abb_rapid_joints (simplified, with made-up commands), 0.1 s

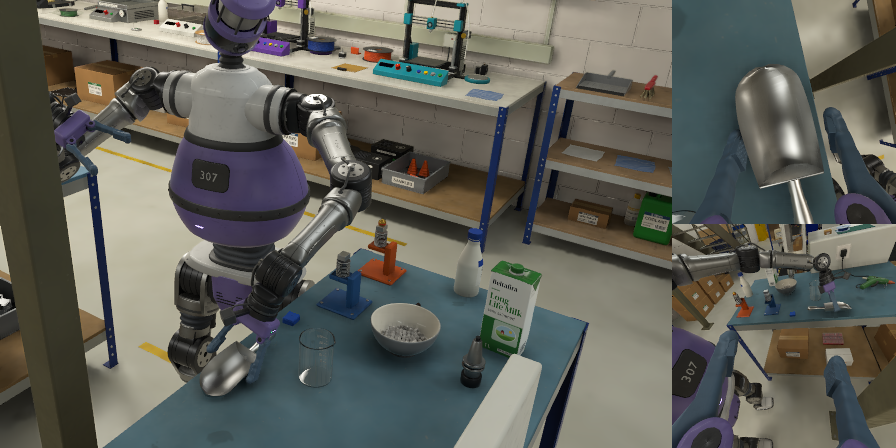R joints 48 30 -21 109 -77 84 -5, 449 -89 1217, -4 91 -41, 90 -15 -42, 100. L joints 76 40 -89 48 -74 59 -6, 679 360 932, 28 -33 -90, -16 -94 30, 88. Torso joints 318. Camera 1609 898 1762, -85 -31 -44, -37 93 5
T_ROB_R: MoveAbsJ [48.1,30.1,-21.3,108.9,-76.8,84.1,-5.0], v10, fine, tool0;
T_ROB_R: g_MoveTo 100.0;
T_ROB_L: MoveAbsJ [76.1,39.7,-88.6,48.0,-73.5,59.0,-5.5], v10, fine, tool0;
T_ROB_L: g_MoveTo 87.7;
Set_torso [318.4];

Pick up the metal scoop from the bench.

T_ROB_L: MoveAbsJ [76.2,39.8,-88.7,48.5,-73.8,58.7,-5.1], v20, fine, tool0;
